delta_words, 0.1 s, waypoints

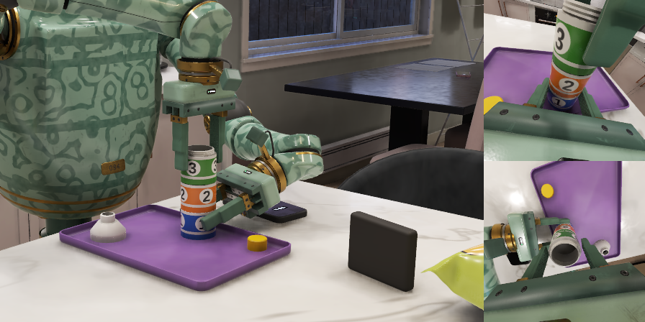R -61 294 1203, -1 100 0, -67 -1 -74, 64. L -61 388 1202, -78 34 -53, -56 1 83, 53. Camera 421, 0 24 97, 100 -2 0

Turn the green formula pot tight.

R right 1 tipaway 0 close 29 L right 1 tipaway 0 close 13
